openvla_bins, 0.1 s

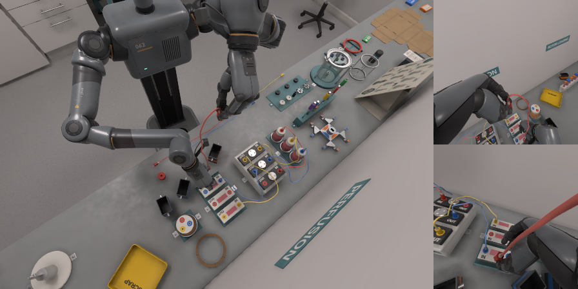R -33 131 862, 15 11 98, 44 88 -17, 32, tips 16 23 124, 26 71 125, 6 71 125, -13 40 66. L 13 -81 488, -41 53 74, -46 -82 33, 0, tips 17 -40 123, 25 -60 126, 6 -37 117, -14 -42 57. Base. Camera 1780, 6 -40 -92

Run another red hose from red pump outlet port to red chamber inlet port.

127 127 127 127 130 127 84 128 128 128 128 128 128 128 128 128 128 128 128 128 128 128 128 128 128 0 128 128 128 128 128 128 128 128 128 128 128 128 128 128 128
